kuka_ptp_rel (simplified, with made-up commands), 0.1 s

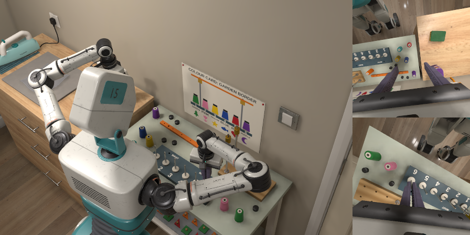R joints 108 51 -115 124 93 -75 58, 367 -205 108, 0 0 -100, -21 98 0, 6. L joints 125 58 -100 100 109 -103 34, 442 310 326, 9 -1 -100, 14 99 0, 90. Torso joints 364. Base. Camera -547 -761 1554, 57 43 -70, 56 -83 -6

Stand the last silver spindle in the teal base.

R: PTP_REL {A1 -0.18, A2 -0.04, A3 -0.07, A4 -0.04, A5 -0.20, A6 0.13, A7 0.04}
R: GRIP(0.0)
